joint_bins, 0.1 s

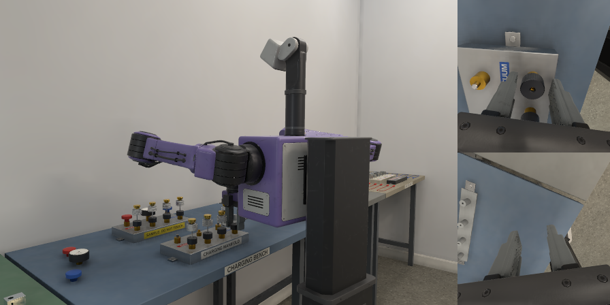R joints 136 87 58 127 57 124 44, 377 -344 181, 0 0 -100, -73 -68 0, 38. L joints 101 31 74 136 -64 -91 -135, 283 48 65, 0 0 -100, -100 -8 0, 46. Torso joints 747. Base. Camera -654 812 405, 79 -62 -6, -62 -79 0

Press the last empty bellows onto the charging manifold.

128 128 128 128 128 128 128 104 128 128 128 128 128 128 128 126 128 128 128 128
